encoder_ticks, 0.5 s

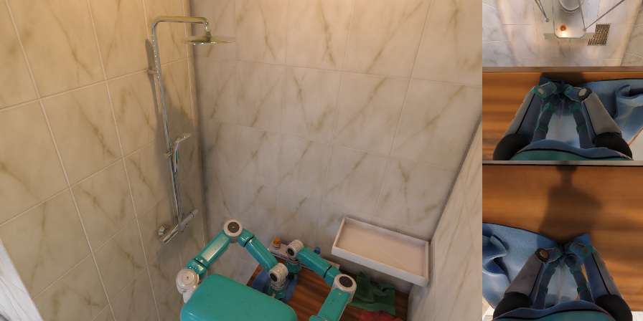R joints 86 32 -69 87 -94 92 26, 486 -66 16, 0 1 -100, -70 -71 -1, 7, tips 0 -6 124, 12 0 124, 0 14 123, -14 0 123. L joints 110 18 -89 106 -80 70 -118, 306 -52 16, 1 -1 -100, -70 71 -1, 7, tips 0 8 124, 11 0 124, 0 -13 122, -13 0 124. Torso joints 329. Base. Camera -615 -357 1357, 77 42 -49, 47 -88 0
3024,2412,1266,3038,978,3090,2343,7,0,-6,124,12,0,124,0,14,123,-14,0,123,3305,2251,1032,3251,1142,2843,702,7,0,8,124,11,0,124,0,-13,122,-13,0,124,329,0,0,2048

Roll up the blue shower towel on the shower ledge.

3021,2414,1264,3043,975,3089,2345,1,0,11,114,-10,0,110,0,-6,111,5,0,111,3301,2251,1028,3248,1142,2842,696,0,0,-9,114,-12,0,109,0,5,112,9,0,111,328,0,0,2048
